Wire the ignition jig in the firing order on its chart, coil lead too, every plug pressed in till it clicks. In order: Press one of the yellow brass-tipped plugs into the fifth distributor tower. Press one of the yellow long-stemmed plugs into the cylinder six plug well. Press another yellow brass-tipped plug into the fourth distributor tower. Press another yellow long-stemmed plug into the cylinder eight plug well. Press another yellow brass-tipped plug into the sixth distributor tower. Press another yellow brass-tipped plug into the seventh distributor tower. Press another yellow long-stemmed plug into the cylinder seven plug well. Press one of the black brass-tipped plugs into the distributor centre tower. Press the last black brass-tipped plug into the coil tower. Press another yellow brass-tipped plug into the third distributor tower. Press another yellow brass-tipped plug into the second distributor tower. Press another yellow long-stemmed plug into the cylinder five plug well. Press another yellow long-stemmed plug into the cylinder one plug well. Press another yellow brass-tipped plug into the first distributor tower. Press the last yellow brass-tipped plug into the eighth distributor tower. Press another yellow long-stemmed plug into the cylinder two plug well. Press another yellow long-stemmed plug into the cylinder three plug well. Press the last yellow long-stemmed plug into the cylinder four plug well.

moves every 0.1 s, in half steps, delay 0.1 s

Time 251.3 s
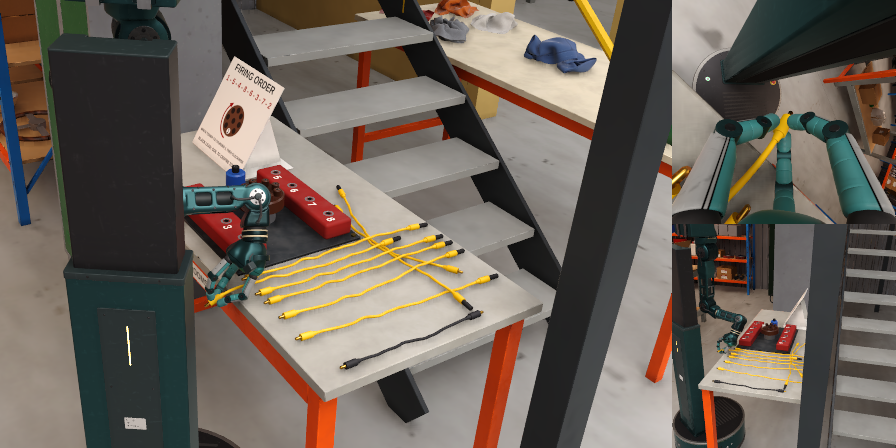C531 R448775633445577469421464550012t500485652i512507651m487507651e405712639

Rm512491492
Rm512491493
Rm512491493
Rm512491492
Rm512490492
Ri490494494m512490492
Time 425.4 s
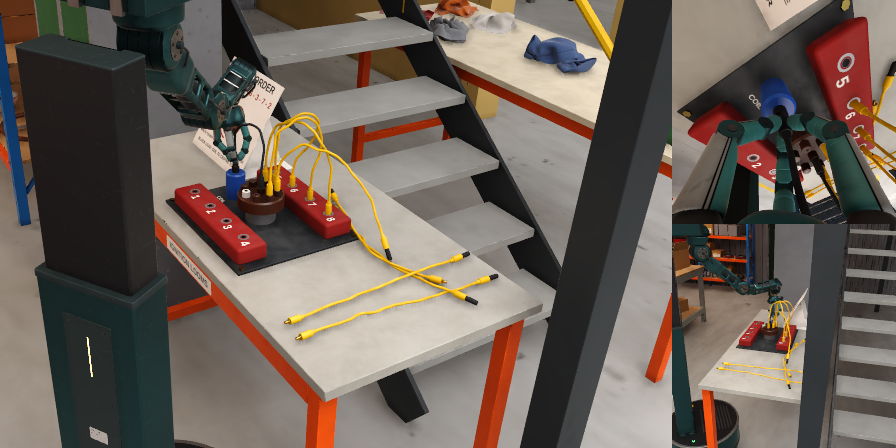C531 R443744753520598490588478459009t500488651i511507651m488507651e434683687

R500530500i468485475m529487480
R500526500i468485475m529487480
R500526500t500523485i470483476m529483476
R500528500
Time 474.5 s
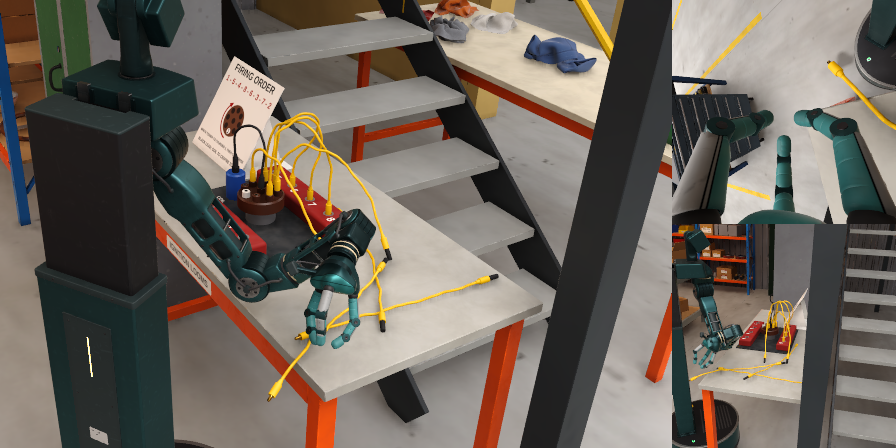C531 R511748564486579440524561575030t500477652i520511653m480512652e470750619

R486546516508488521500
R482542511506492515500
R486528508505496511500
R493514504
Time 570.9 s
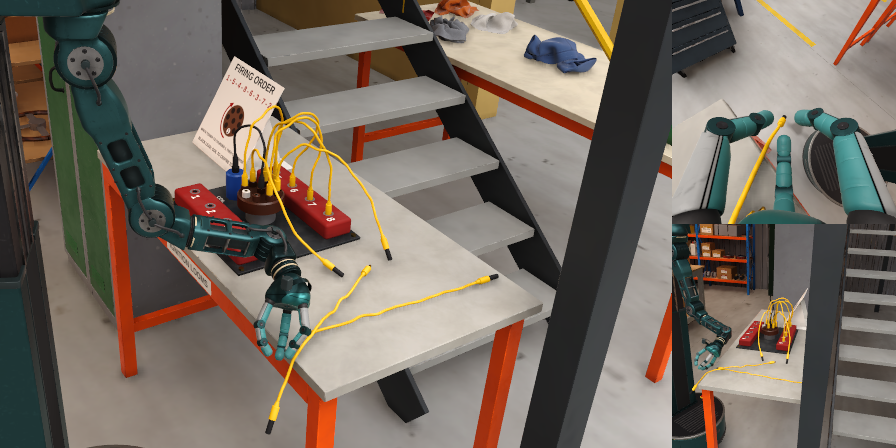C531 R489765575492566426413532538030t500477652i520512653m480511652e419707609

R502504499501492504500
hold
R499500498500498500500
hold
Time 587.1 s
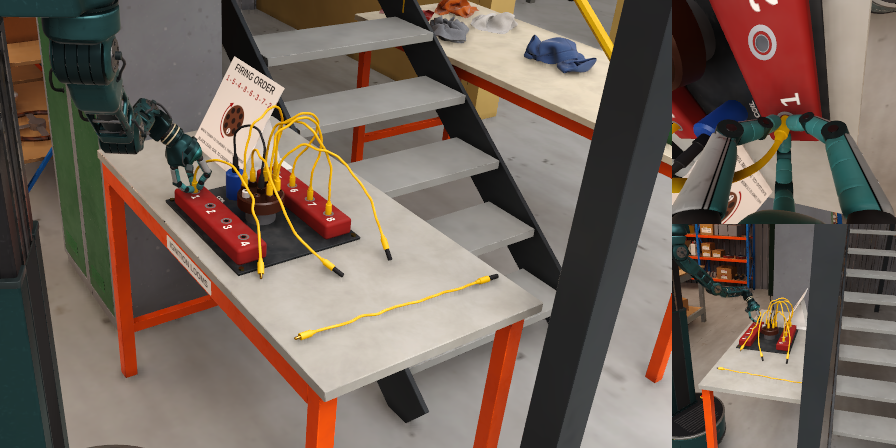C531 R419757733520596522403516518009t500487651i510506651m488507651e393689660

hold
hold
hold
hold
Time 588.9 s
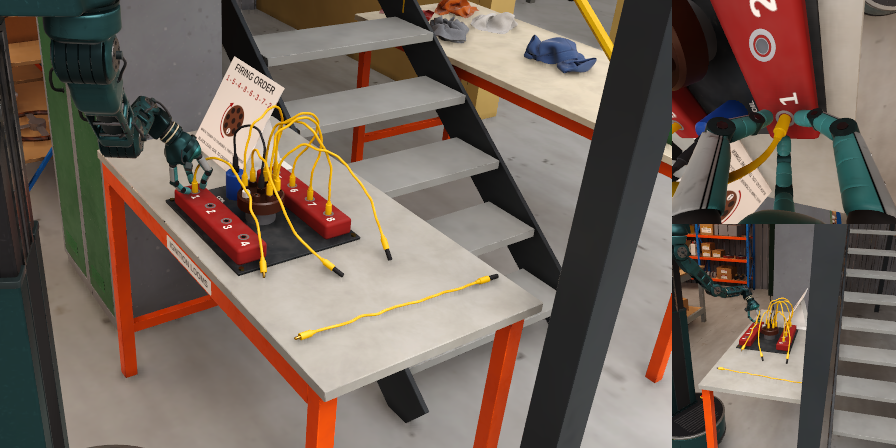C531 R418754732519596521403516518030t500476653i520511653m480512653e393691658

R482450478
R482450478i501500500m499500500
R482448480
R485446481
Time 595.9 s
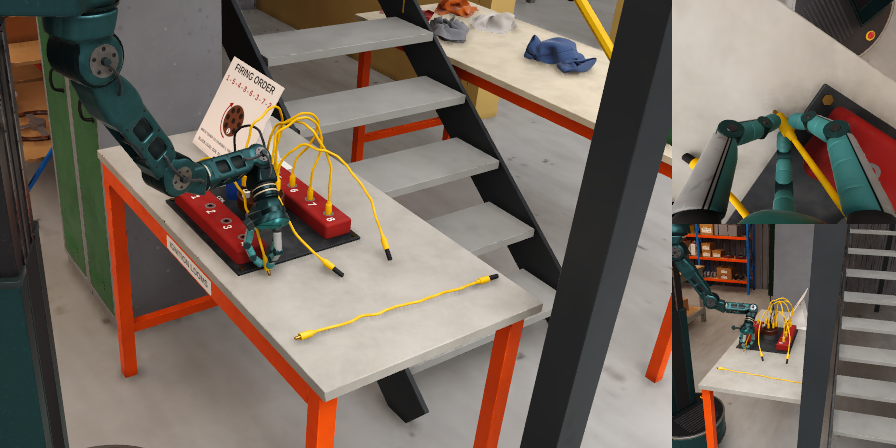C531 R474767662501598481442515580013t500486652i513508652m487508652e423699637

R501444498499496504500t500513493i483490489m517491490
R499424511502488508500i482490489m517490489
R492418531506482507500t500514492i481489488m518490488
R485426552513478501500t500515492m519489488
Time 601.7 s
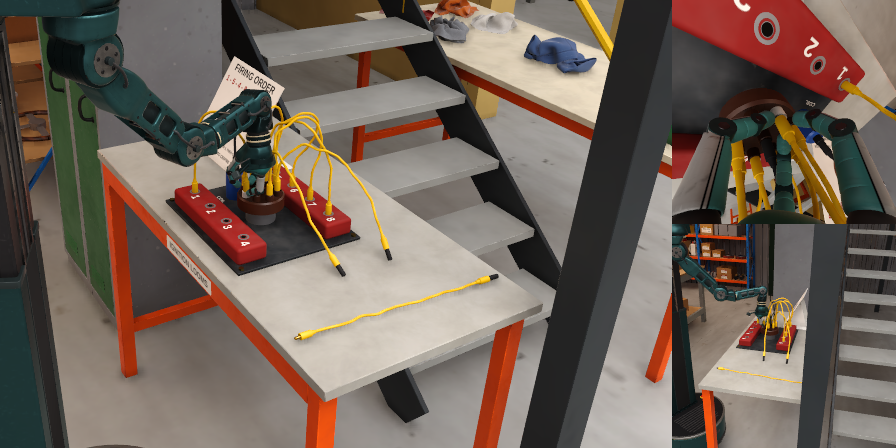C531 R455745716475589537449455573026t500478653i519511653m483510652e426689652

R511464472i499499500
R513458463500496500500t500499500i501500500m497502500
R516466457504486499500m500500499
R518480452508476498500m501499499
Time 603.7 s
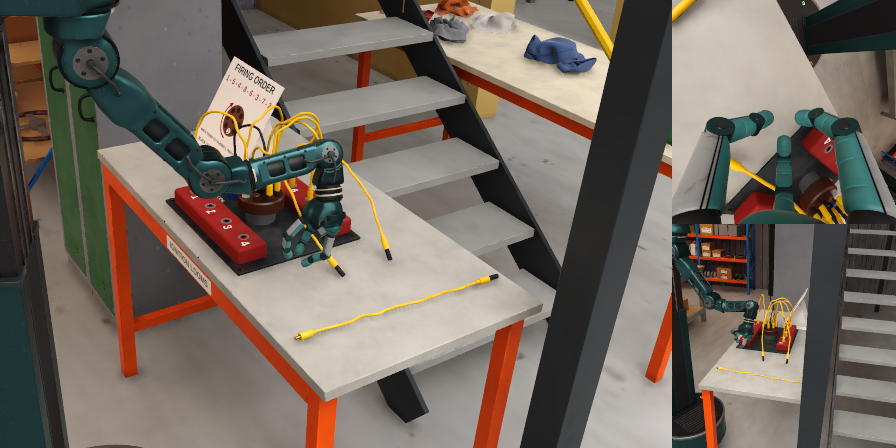C531 R495749639457590497424466556030t500477652i521512652m479512653e446691624

R540510399485488498500
R536510400483488498500
R530510409485486498500
R524510426487486497500
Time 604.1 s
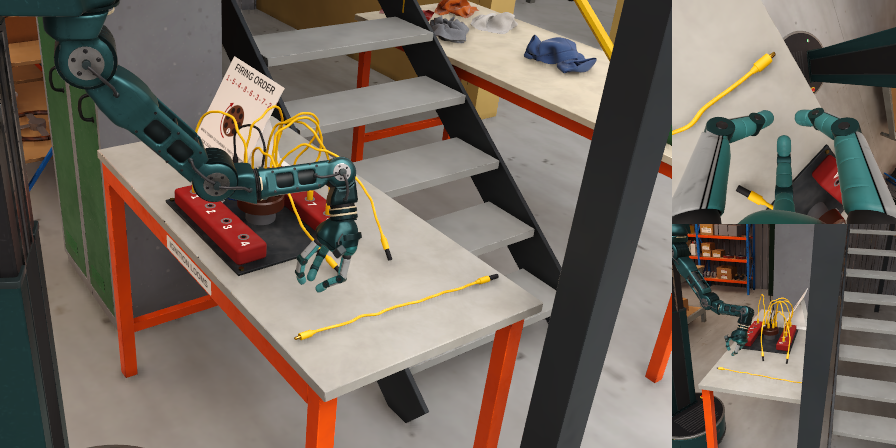C531 R503751617458589484420471552030t500477652i521512652m479512653e450690618

R513510449489488499500
R506510469492490500500
R500508485
R498506494496498501500
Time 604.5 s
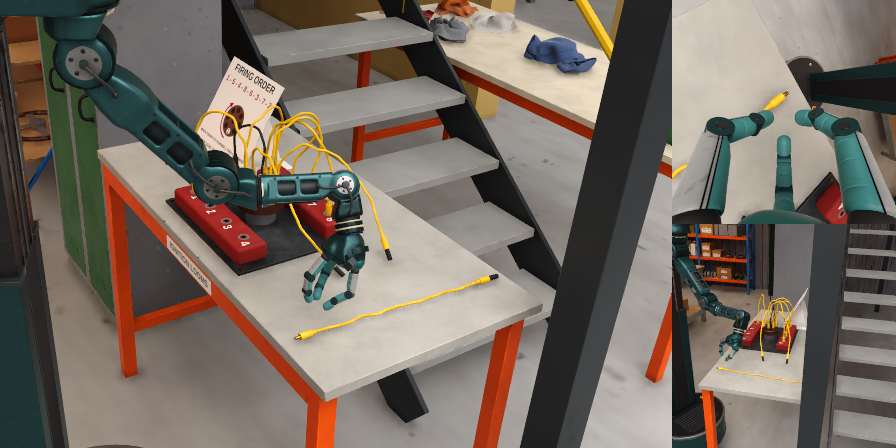C531 R507753605460588474415475547030t500477652i521512652m479512653e451690615

hold
hold
hold
hold
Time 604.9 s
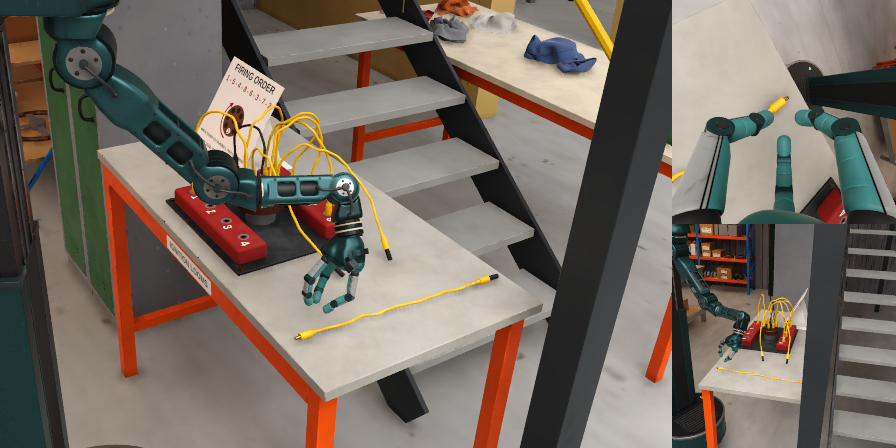C531 R507754604460587472415476547030t500477652i521512652m479512653e451689615

hold
hold
hold
hold
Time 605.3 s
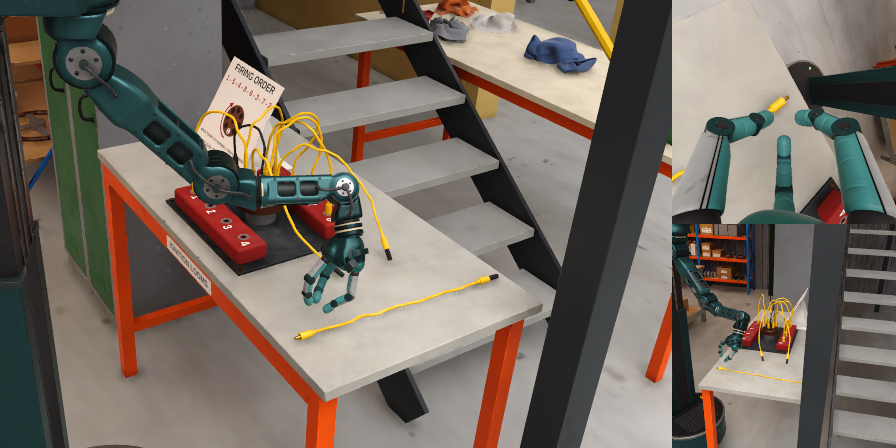C531 R507754604460587472415476547030t500477652i521512652m479512653e451689615

hold
hold
R497510497
R492522494
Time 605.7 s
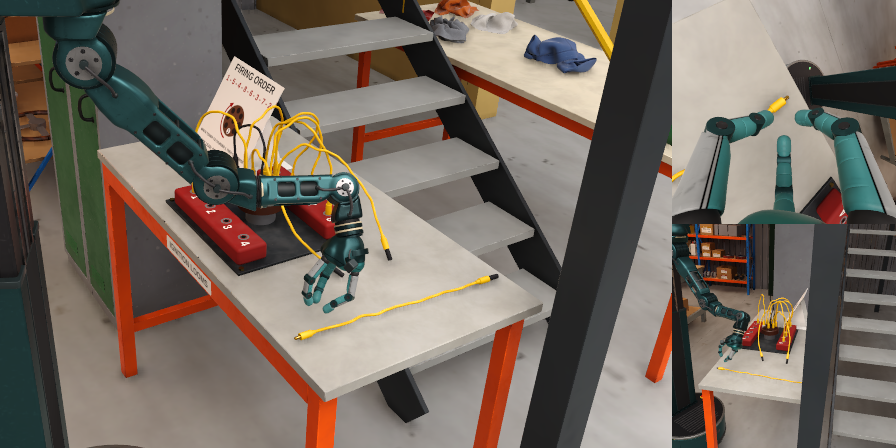C531 R507754604460587472415476547030t500477652i521512652m479512653e451689615

R487538491
R487544489499500502500
R485546490
R487540491
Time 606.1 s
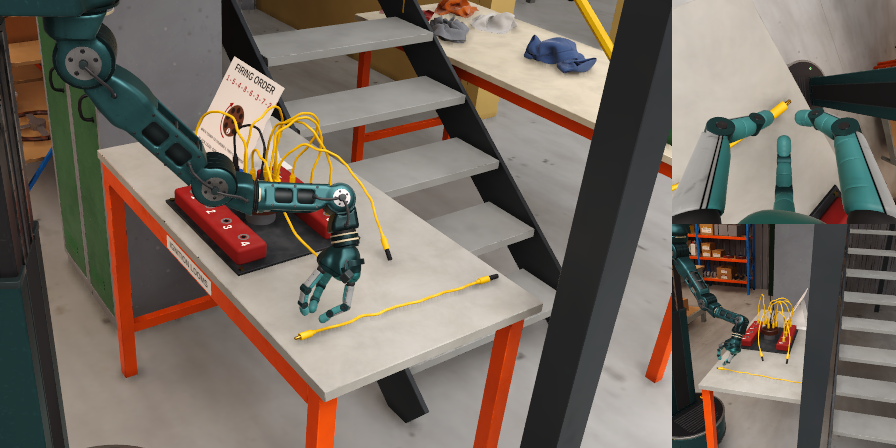C531 R504760603459587472415475547030t500477652i521512652m479512653e451690614

R490534492
R492528494500500500500
R495522495
R495518495
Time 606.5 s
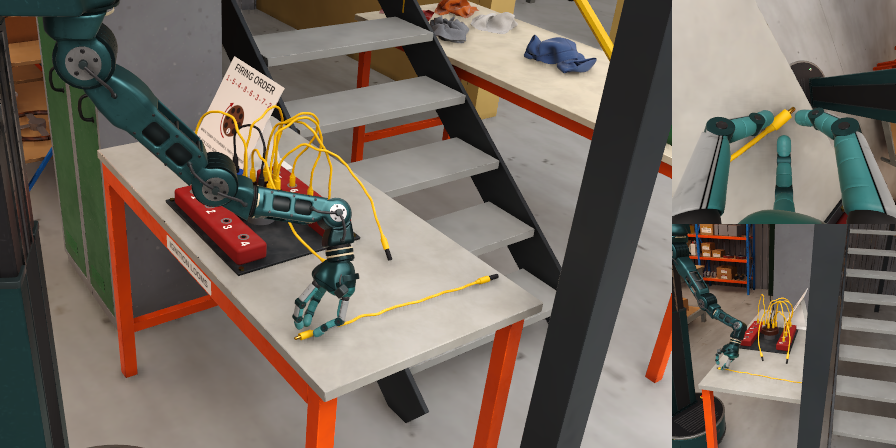C531 R502768601458586471416474547030t500477652i521512652m479512653e451690614

R497514497
R498510499
hold
hold
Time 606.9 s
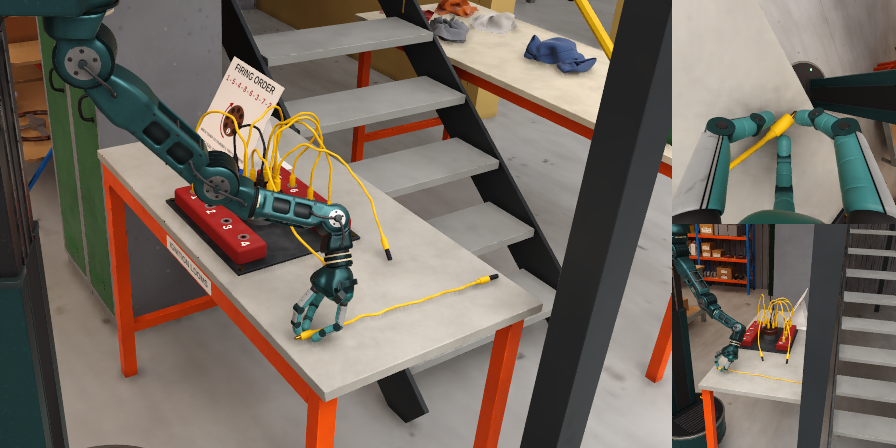C531 R502770600458586471415475547029t500478652i521512652m480511652e452689614

Rt500498501
Rt500503501i496497500m504498500
hold
Rt500504500i496497500m504498500
Rt500504500i495497500m504498500
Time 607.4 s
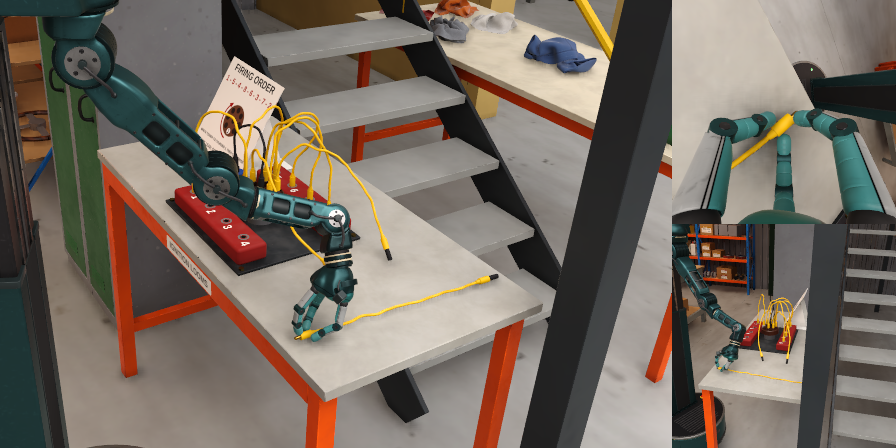C531 R502770600459586471415475547023t500481652i518510653m483510652e452689614

Rt500502499i496498498m504498498
R496504499t500508496i489493493m511494494
Rt500504498i494496496m506497497
Ri497498499
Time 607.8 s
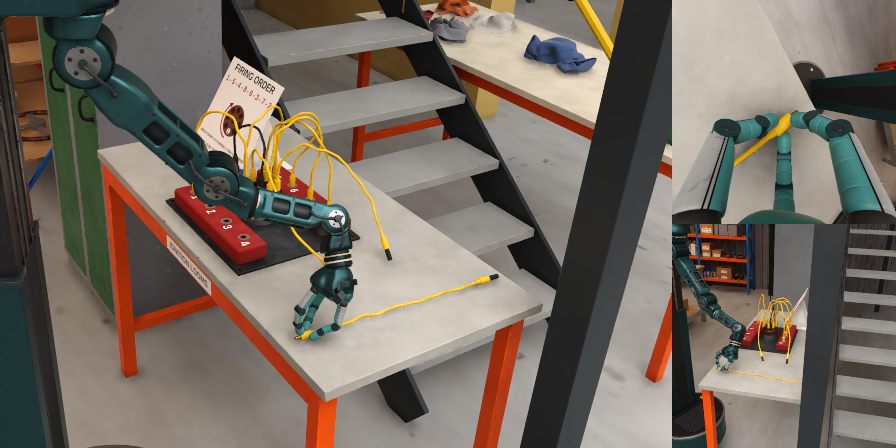C531 R502771600458586471415475547016t500484651i514508651m486508652e452689614

R492502500i497498499m505497498
R481500499499500502500t500504498i496498498m506496497
R463498491497500505500
R446498483497498505500
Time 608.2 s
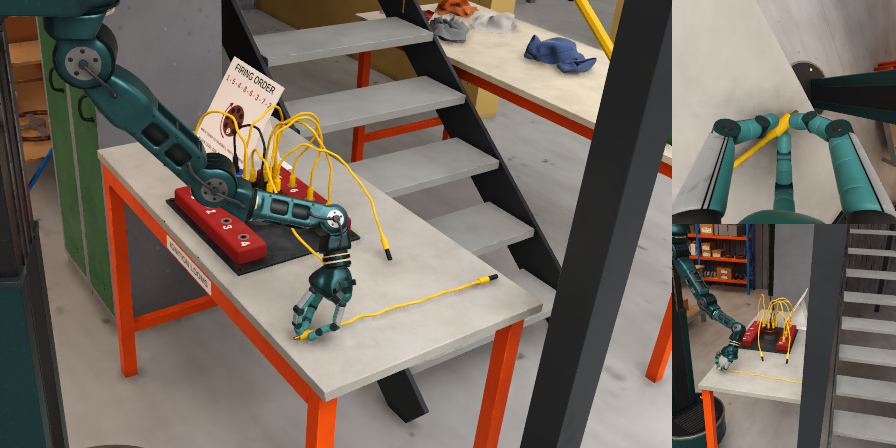C531 R500770600458586471416475547015t500484651i513508651m486508651e450691613

R436498476497498505500t500506497i494496497m508495496
R432500470495500505500t500507497i493496497m509494495
R433504466495500505500t500508497m509493495
R434510461497500505500t500509496i491495495m510493494
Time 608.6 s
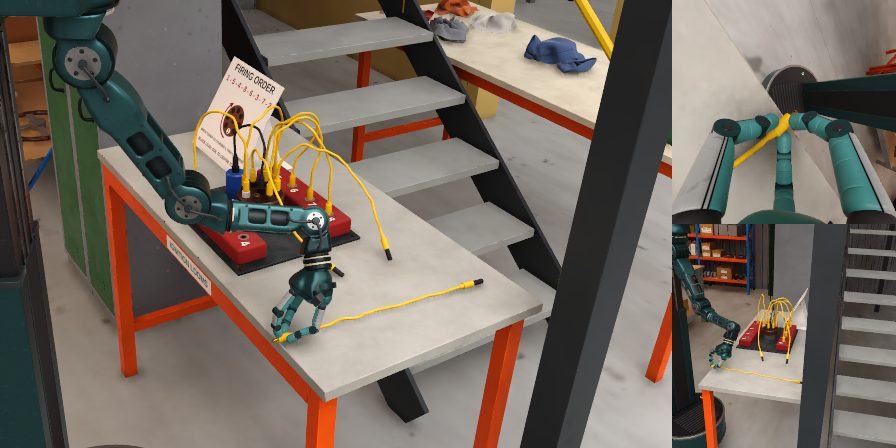C531 R488770596456584469416473547015t500484651i513508651m486508651e436700610

R441510464497500505500i490494495m511492494
R448510468497500505500t500510495i490493494m512492493
R460508473497498505500t500505498i495497497m506496497
R470508479t500499500i501500500m500500501
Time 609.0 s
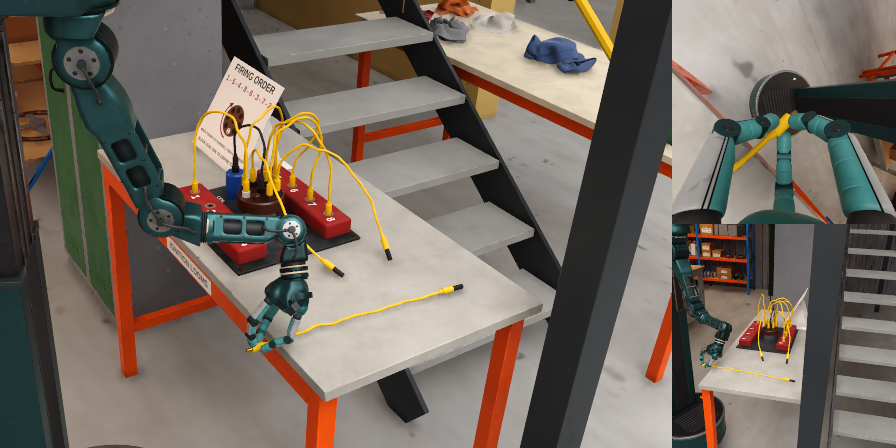C531 R476772588453582467417472548014t500485651i513507651m486508651e424706607

R482508488497500505500m499501500
R498508499494500508500t500498500i502501500m498501500
R507508504492500510500t500498500i503502500m498501499
R512508507491500513500t500498500
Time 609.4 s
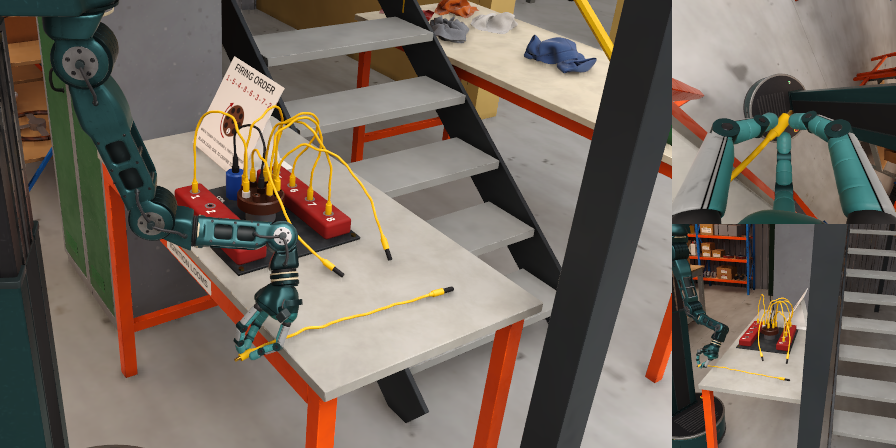C531 R471773585450579465418470548017t500483652i514508651m485509652e422707606

R508506506494500510500t500498500i503501500
R505502503497500505500t500498501i503502501m498501501
R500500500t500498501m498501501
Rt500498501i502501501m498501501
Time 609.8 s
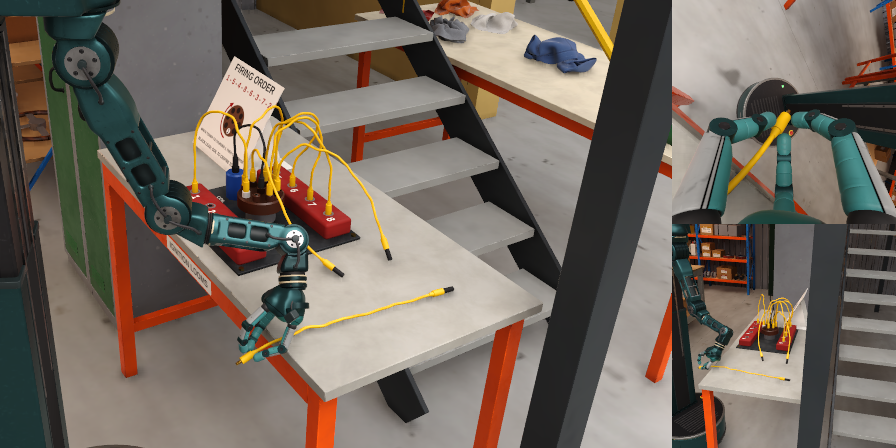C531 R473775586445574462420466549022t500480652i517510651m483510651e429704608

hold
Rt500499500
hold
R500502500m499501500
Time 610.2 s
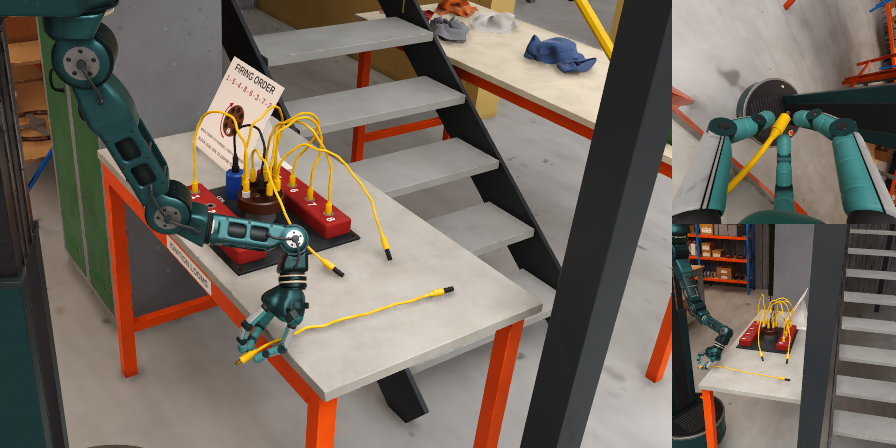C531 R473774586445574462420466549026t500478653i518511652m482511652e429704608

R500504500498500501500
R498508501
R501512502499500502500
R499514502497500505500
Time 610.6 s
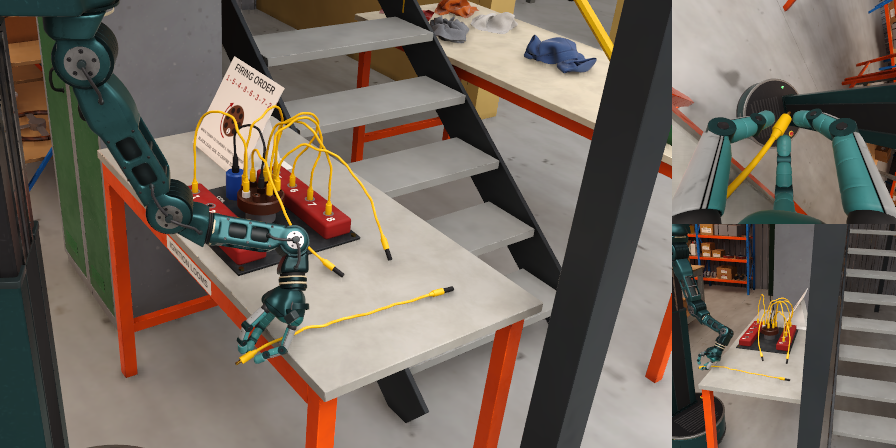C531 R473775586445574461420467550027t500478652i519511652m481511652e429704608

R501510502
R501508502
hold
hold
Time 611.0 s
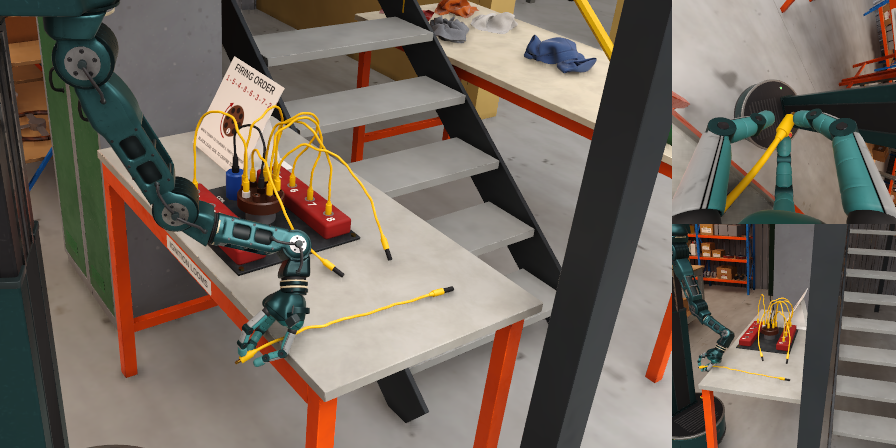C531 R473778587444572460421466550027t500478652i519511652m481511652e432703609

hold
Rt500505500i496498500m504498500
hold
Rt500505500i496498500
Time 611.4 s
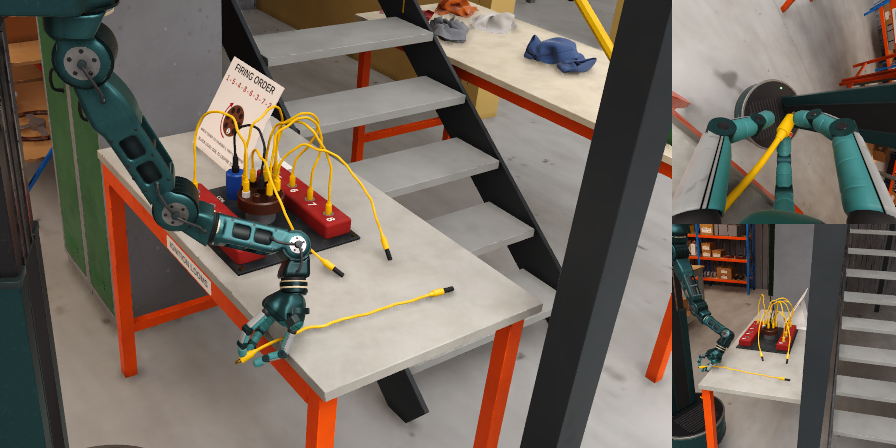C531 R473778587444572460420466550026t500479652i518510652m481511652e432703609

Rt500505500i496498500m504498500
Ri496498500m504498500
Rm504498500
Rt500503498i495497497m504497497
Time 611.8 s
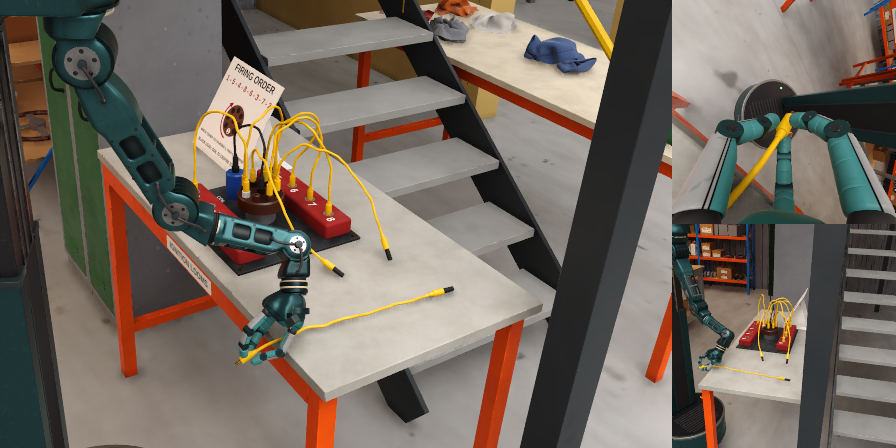C531 R473778587444572460420466550015t500485653i514508653m485509653e432703609

Rt500509495i488493493m512493493
Rt500513493i484491490m516491490
Rt500513493i483490489m517490490
Rt500514492i481489488m519489488
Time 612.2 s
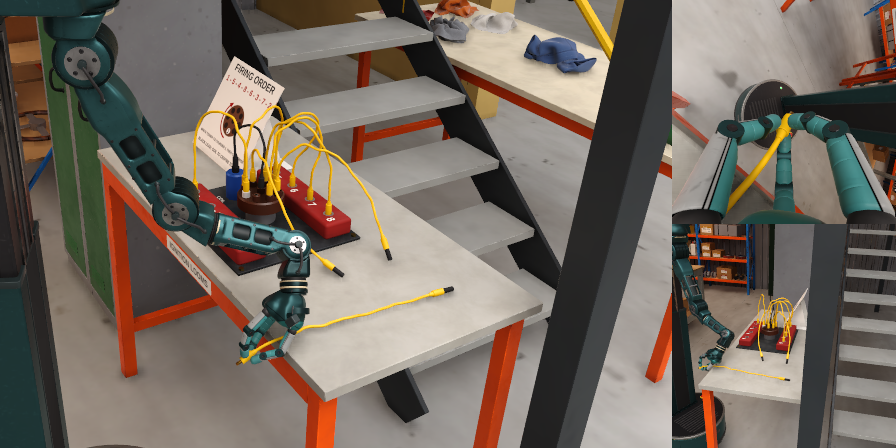C531 R473778587444572460420466550012t500487651i512507652m486508652e432703609

Rt500514492
Ri481489487m520489487
R500494500t500521487i473485479m528484479
R498484499499498496500t500523486i471483477m530483477
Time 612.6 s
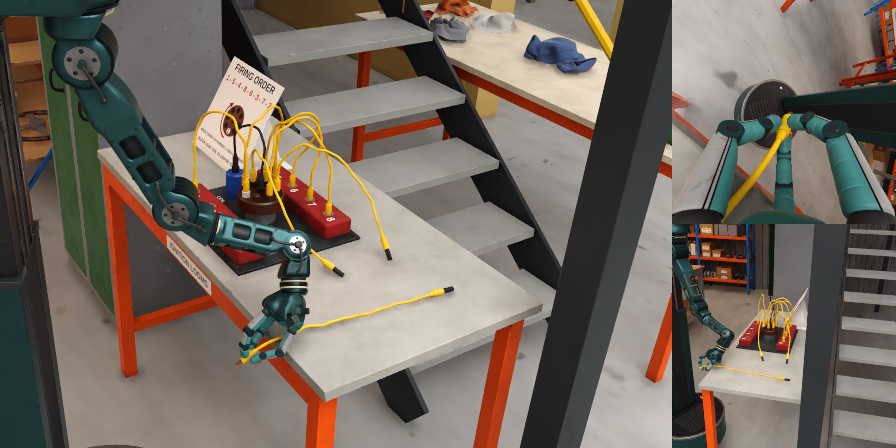C531 R473778587444572460420466550011t500488651i512507651m487508651e432703609

R494470491496498493500i471483476m530483476
R485458481496498491500t500523485
R477450469495500489500
R468448459492500486500
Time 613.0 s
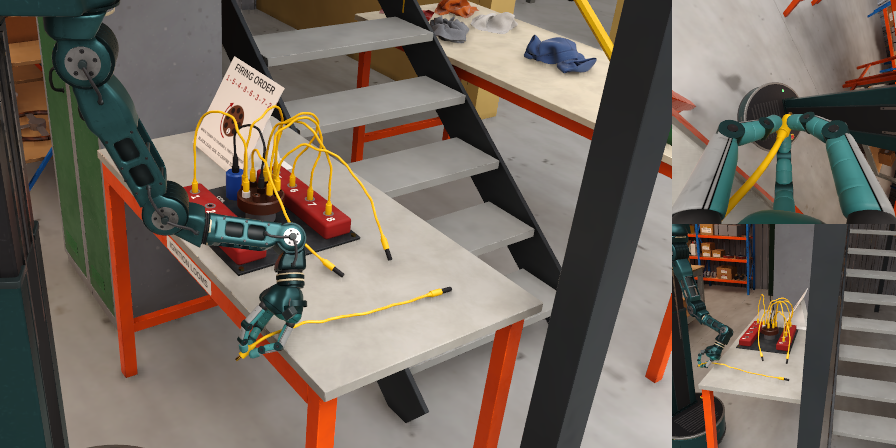C531 R472772585447574458418470550010t500488651i511506651m487508651e425705607

R463444452490502486500
R456438450490502486500
R450434457490502486500
R444430467490500486500
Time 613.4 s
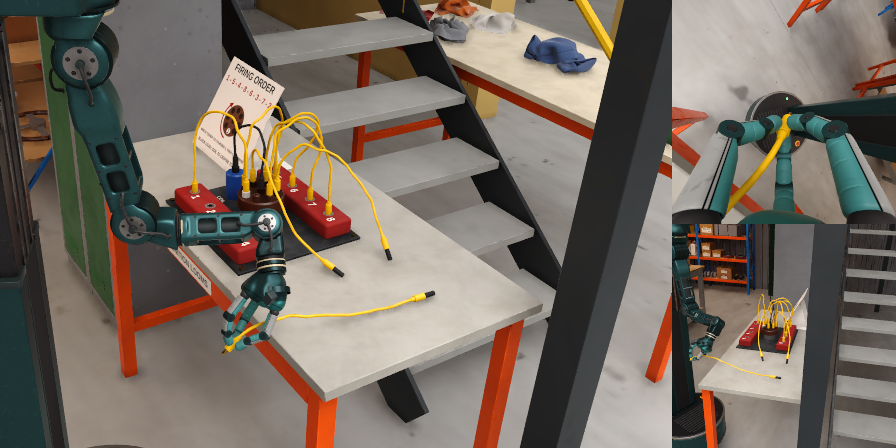C531 R465761576455577455416481552010t500489651i511506651m487508651e410710604

R443430488495498487500
R443428513501494487500
R449434542508488490500
R456444567514484492500
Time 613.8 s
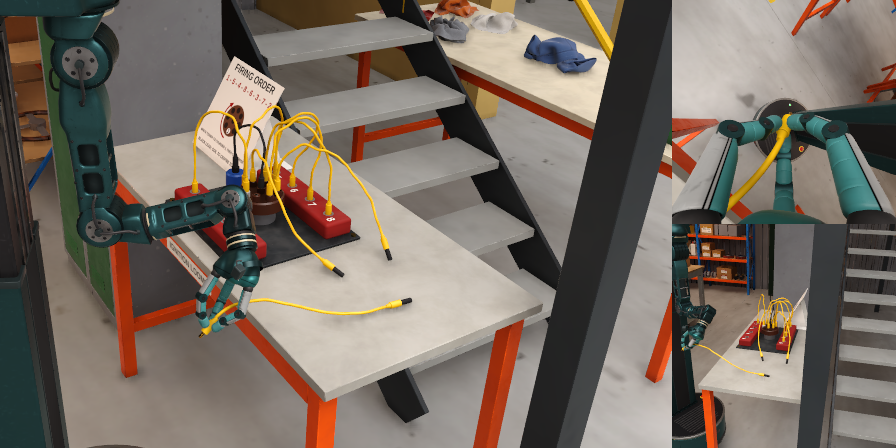C531 R454746573464580452414492551010t500489651i511506651m487508651e395711602

R464458584519480495500
R469470593524476498500
R472480596525476500500
R470486597525476500500
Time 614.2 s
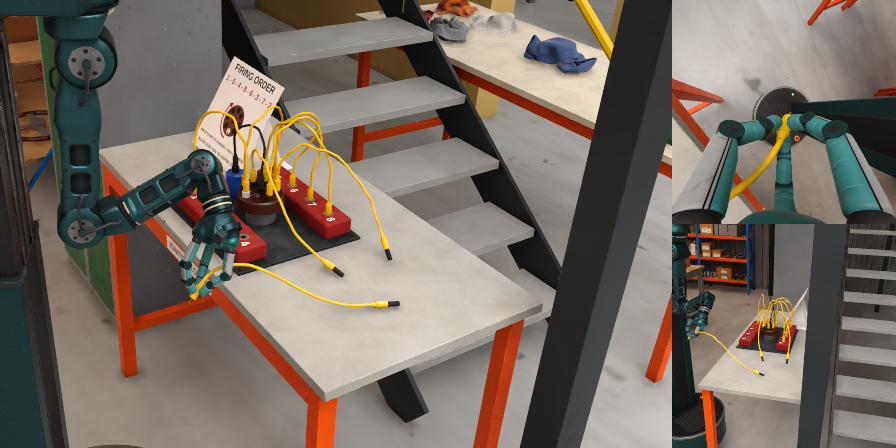C531 R446737589475587458407492537010t500489651i511506651m487508651e386710599

R468492597527476499500
R466496598527476499500
R464500598527478499500
R461502597527480499500
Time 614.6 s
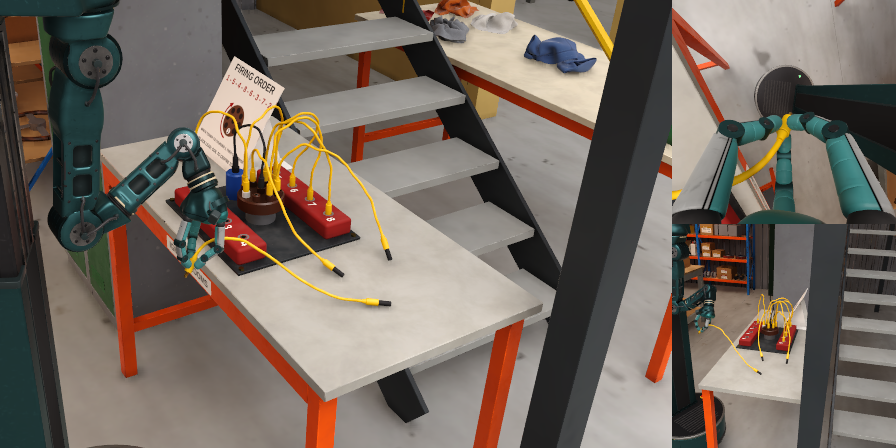C531 R439735608483594469402488518010t500489651i511506651m487508651e385710595

R457504596525482502500
R455506595527484501500
R452504591527486501500
R447502590527488501500
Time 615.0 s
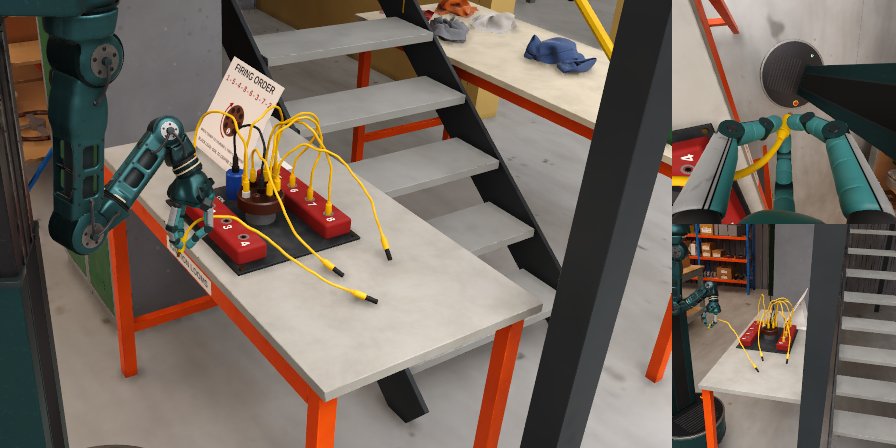C531 R431735628487598484401487503010t500488651i511506651m487508651e388710591

R445498589528490503500
R445496589528492503500
R449490588530496503500
R452484591532500502500
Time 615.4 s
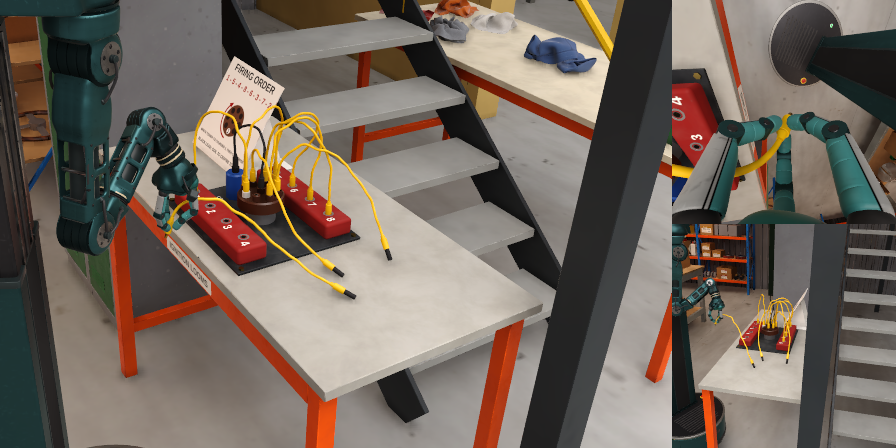C531 R420735646487599501401487493010t500488651i511506651m487507651e392710591

R460472591533504500500
R472462590531506498500
R490454587530512496500
R508452585529518492500
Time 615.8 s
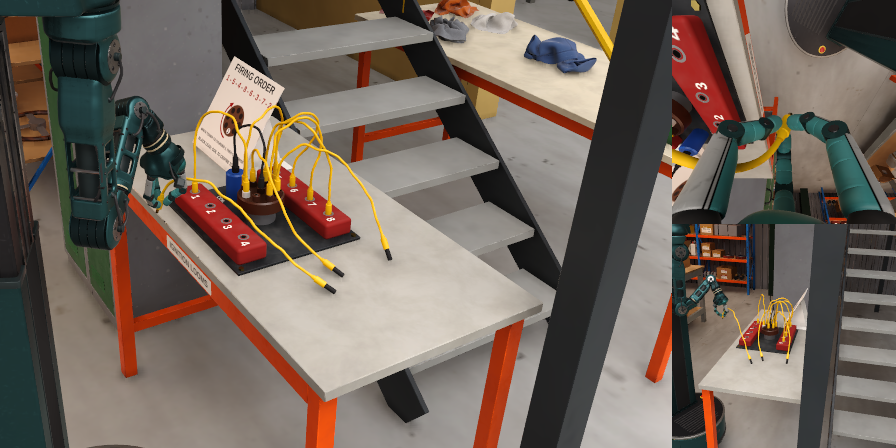C531 R412729665488597522401490492010t500488651i511506651m487507651e395711598

R529454579527524491500
R547460570520530489500
R565476557511534487500
R576494546503536487500
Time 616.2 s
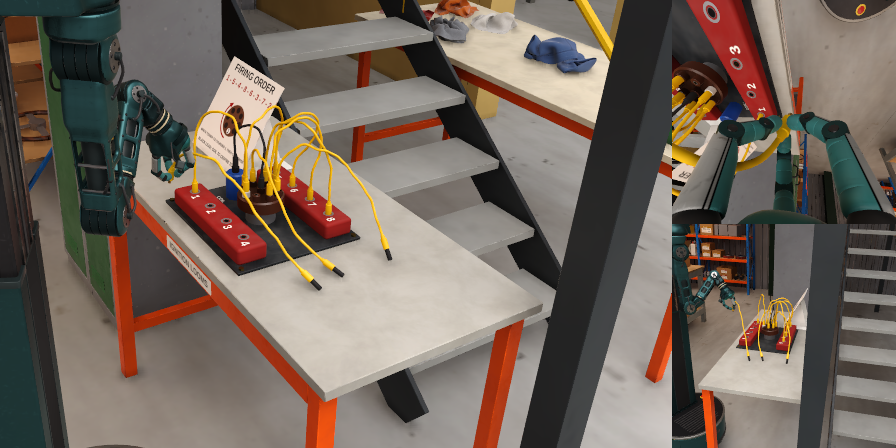C531 R417720682499592540400496507010t500488651i511506651m487507651e396710611

R585514533495536487500
R589530522488536487500
R589542516486534487500
R588548514484530488500
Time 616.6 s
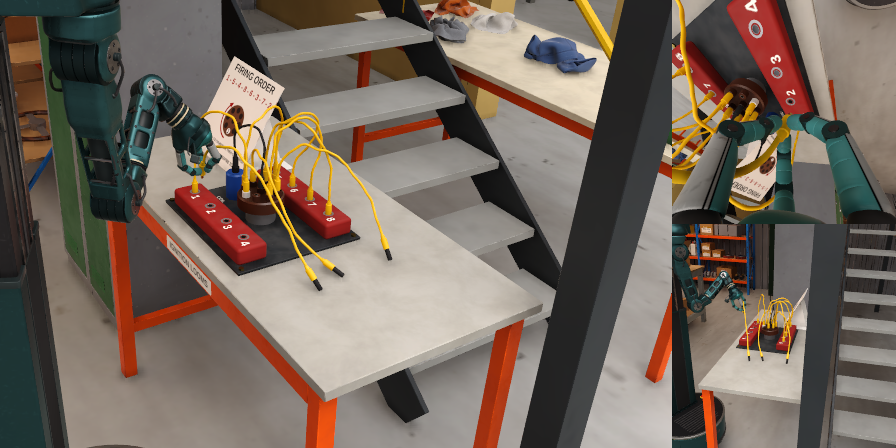C531 R434722689517592536405505532010t500488651i511506651m487507651e399709622

R580546514484526488500
R568542515487522489500
R553532513491516490500
R536522511494510493500
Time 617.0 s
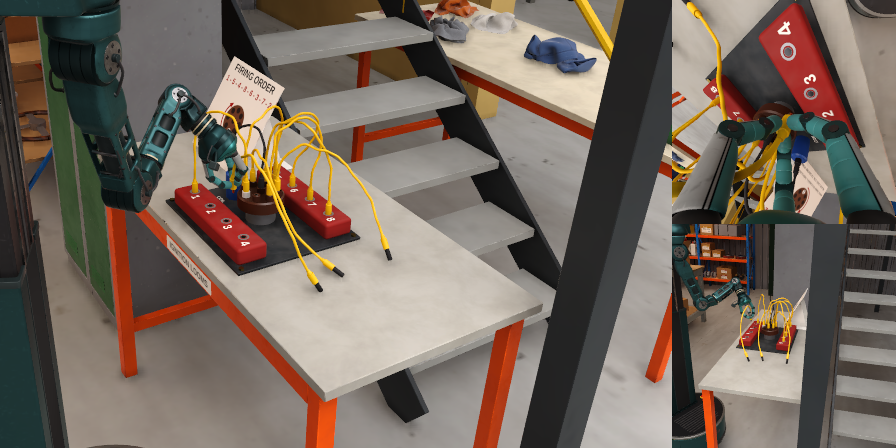C531 R451731692530593521414517548010t500488651i511506651m487507651e403706630

R521512509497506495500
R512506505
R505502503
hold
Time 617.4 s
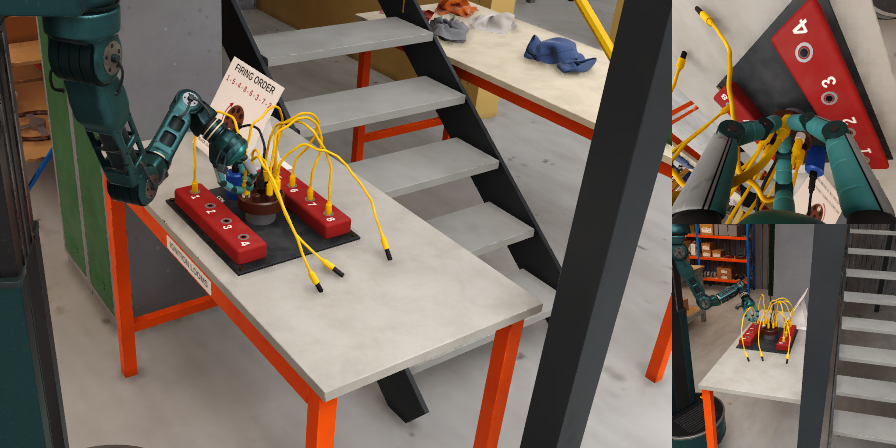C531 R457734694535592517417522552010t500489651i511506651m487507651e405705633

hold
hold
hold
hold
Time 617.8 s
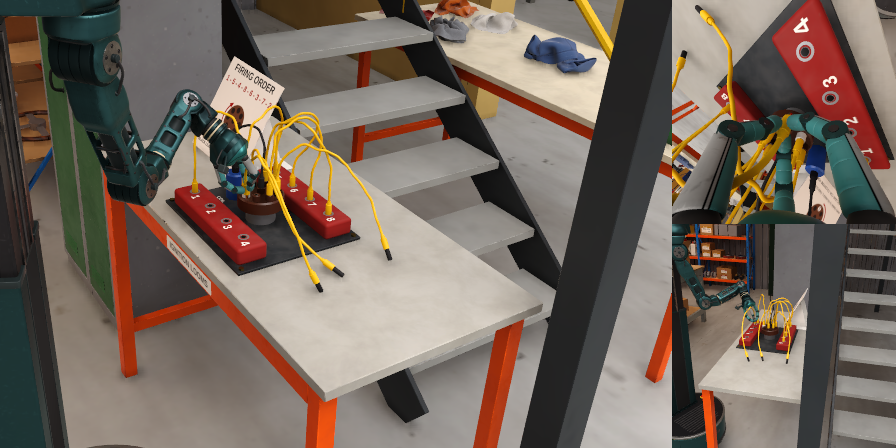C531 R457735694535592517417522552010t500489651i511506651m487507651e405705633

hold
hold
hold
hold
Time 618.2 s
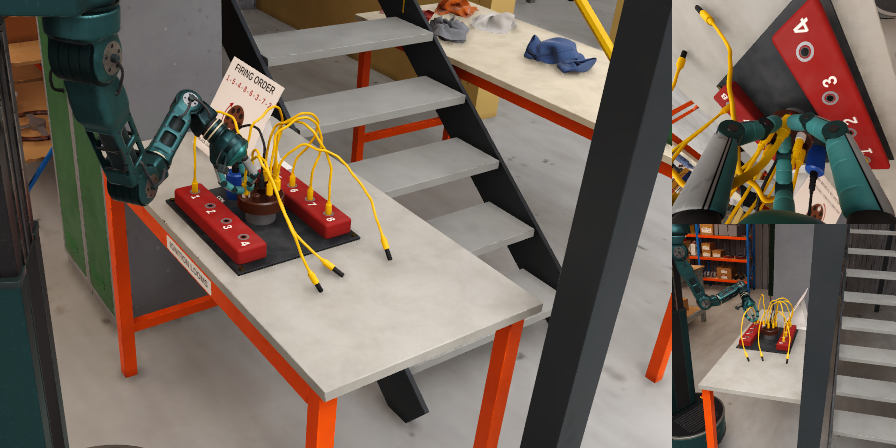C531 R457735694535592517417522552010t500489651i511506651m487507651e405705633

hold
hold
hold
hold
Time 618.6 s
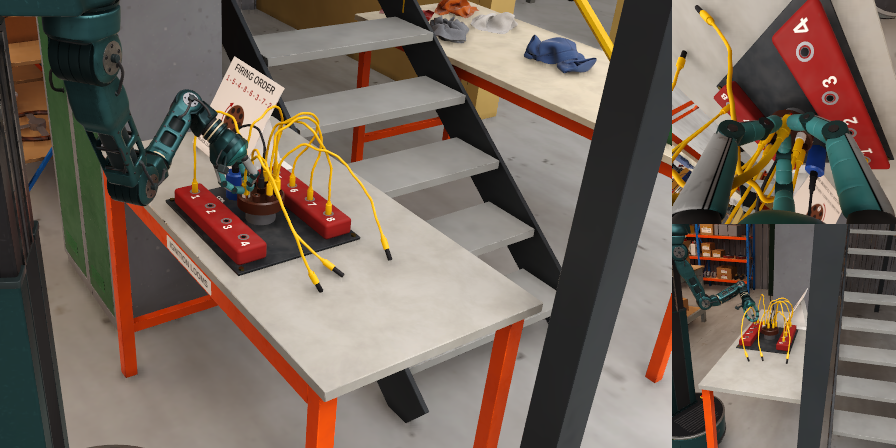C531 R457735694535592517417522552010t500489651i511506651m487507651e405705633

hold
hold
hold
hold
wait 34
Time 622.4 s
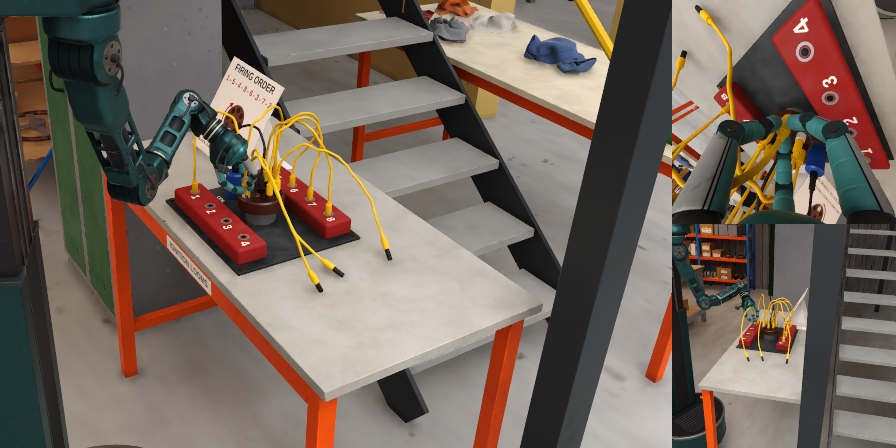C531 R457735694535592517417522552010t500489651i511506651m487507651e405705633

hold
hold
hold
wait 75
R508502506
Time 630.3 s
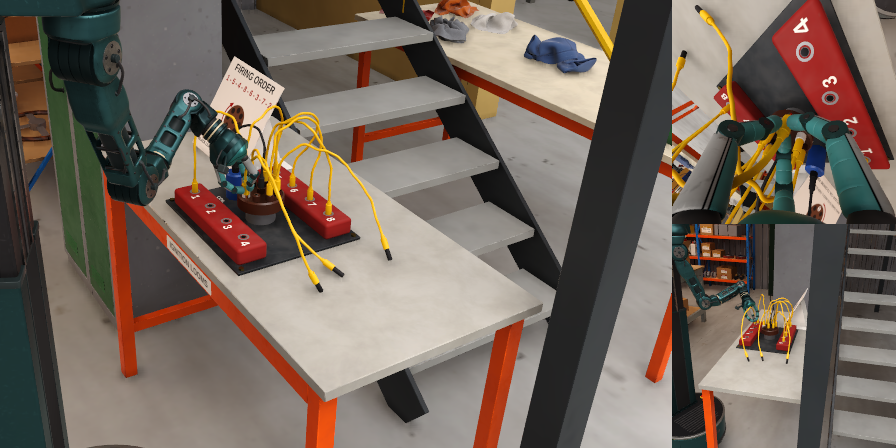C531 R457735694535592517417522552010t500489651i511506651m487507651e405705633

R516502512499500502500
R525502523497500503500
R527502530495500505500
R524504537495502505500
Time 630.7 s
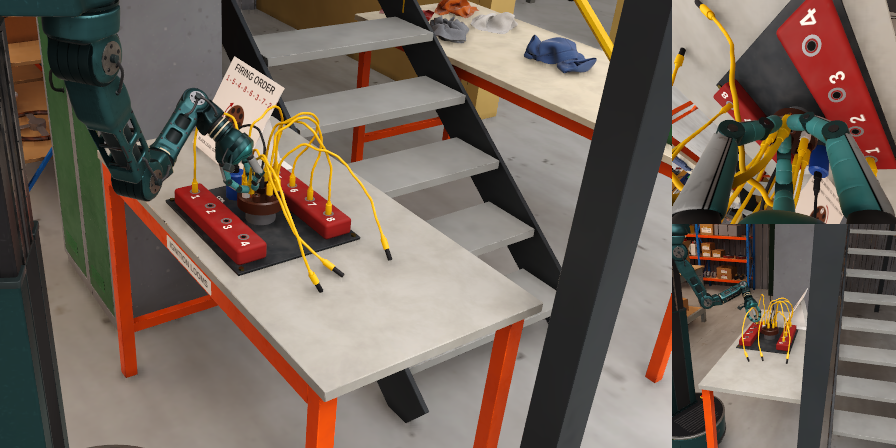C531 R461735697533593515417521552010t500489651i511506651m487507651e407703636

R519504541495502505500
R509504541497500505500
R500504541497500505500
R493504537497500503500
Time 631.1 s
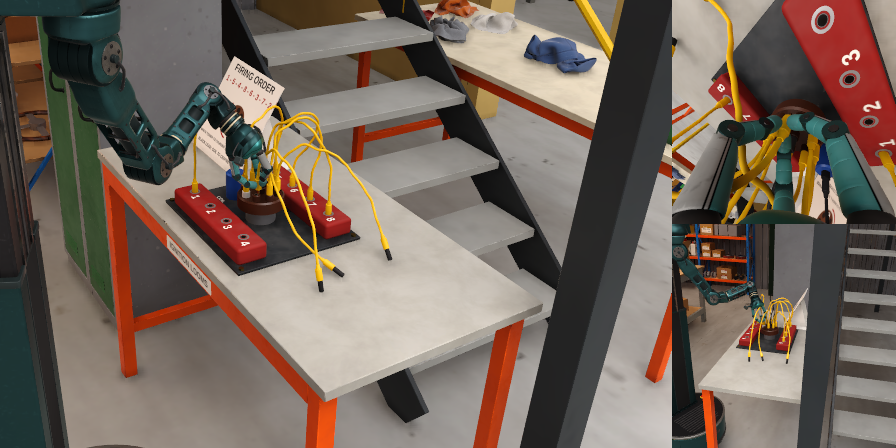C531 R464736705529595512417519552010t500489651i511506651m487507651e411698645

R492504531497500503500
R492504523
R494502516
R496500507
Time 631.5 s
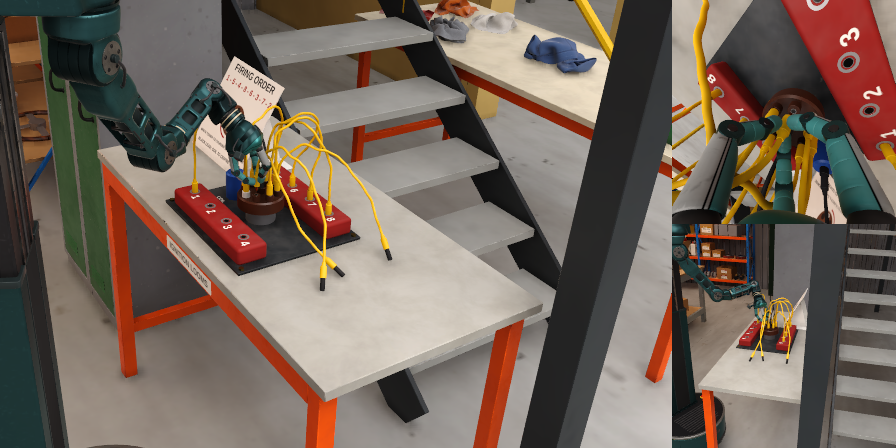C531 R462737711528596510416519552010t500489651i511506651m487507651e412693652

R499500502
hold
hold
hold
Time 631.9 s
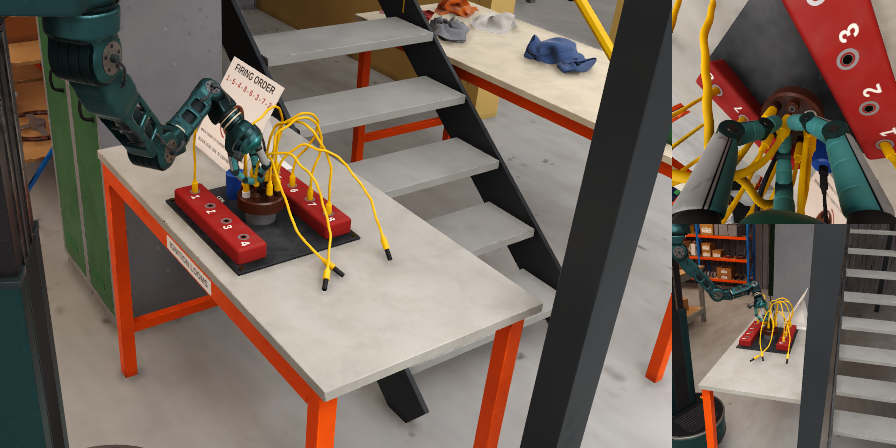C531 R462737712528596510416519552010t500488651i511506651m487507651e411693653

hold
hold
hold
hold
